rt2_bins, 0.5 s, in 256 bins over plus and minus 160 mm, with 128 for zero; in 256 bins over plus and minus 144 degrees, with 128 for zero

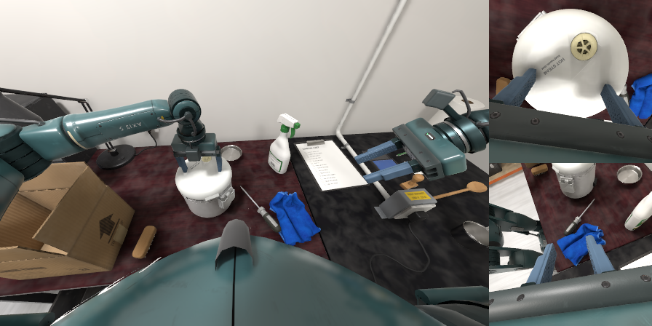R 332 -283 309, 11 70 -71, 99 -16 0, 46. L 453 116 190, 1 0 -100, -1 -100 0, 99. Base. Head -2 47. Camera 107 -3 581, 68 -3 -73, -4 -100 0

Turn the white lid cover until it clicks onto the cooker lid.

0 128 128 128 128 128 128 147 129 127 121 128 128 128 24 128 128 128 128 128
